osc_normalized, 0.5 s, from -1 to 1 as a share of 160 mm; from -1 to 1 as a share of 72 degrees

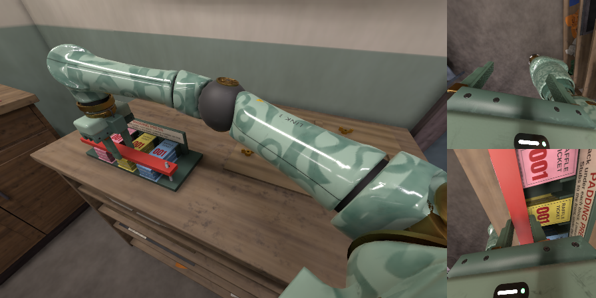R 646 -38 73, 1 -2 -100, 49 -87 2, 33. L 320 404 58, 0 0 -100, 0 -100 0, 110. Base. Head -37 41. Camera 199 -50 386, 60 -45 -66, -60 -80 0

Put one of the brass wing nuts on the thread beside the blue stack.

[-0.010, -0.023, 0.184, -0.001, 0.001, 0.007, -0.19, 0.000, 0.000, 0.000, 0.000, 0.000, 0.000, -1.00, 0.000, 0.000, 0.000, 0.000, 0.000]
